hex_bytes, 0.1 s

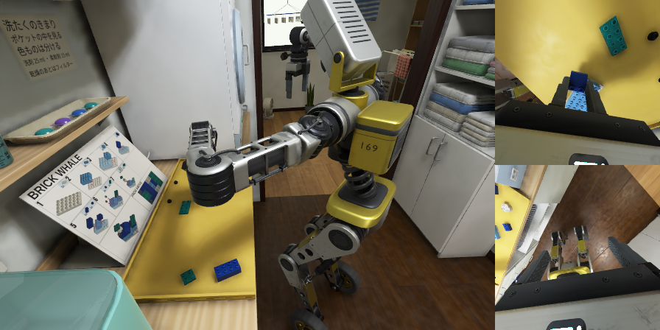R 193 281 1003, 0 100 0, 67 0 75, 110. L -157 492 647, 0 100 -1, -72 1 70, 30. Base. Camera 571, -3 53 84, 100 6 0

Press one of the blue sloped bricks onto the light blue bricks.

80080080080080080000077184A80580D8018C6FF9800800800
